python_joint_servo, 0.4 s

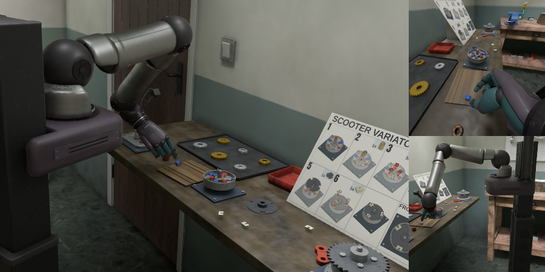R joints 4 82 45 90 83 -92 32, 534 65 55, 52 -24 -82, -41 -91 0, 9, tips 15 30 125, 16 64 126, 6 44 74, -10 40 66, -22 39 59. Torso joints 848. Base. Camera -610 -820 624, 79 52 -33, 57 -82 7
arm.servo_j([0.067, 1.429, 0.784, 1.564, 1.447, -1.601, 0.550])
arm.gripper.move(0.009)
arm.move_thumb(0.015, 0.030, 0.125)
arm.move_index(0.016, 0.064, 0.126)
arm.move_middle(0.006, 0.044, 0.074)
arm.move_ring(-0.010, 0.040, 0.066)
arm.move_little(-0.022, 0.039, 0.059)
torso.move(0.848)
base.move(0.000, 0.000, 0.000)

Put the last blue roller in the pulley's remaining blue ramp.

arm.servo_j([0.073, 1.461, 0.737, 1.534, 1.363, -1.526, 0.499])
arm.gripper.move(0.013)
arm.move_thumb(0.015, 0.028, 0.125)
arm.move_index(0.015, 0.067, 0.126)
arm.move_little(-0.021, 0.040, 0.059)
